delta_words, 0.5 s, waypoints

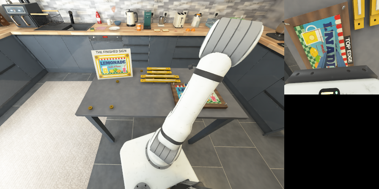R 399 504 515, -1 100 -1, 16 1 99, 28. Base. Head -18 50. Camera 595, 0 77 64, 100 0 0

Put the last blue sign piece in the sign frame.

R right 102 down 23 away 11 ccw 8 close 28 B500500500
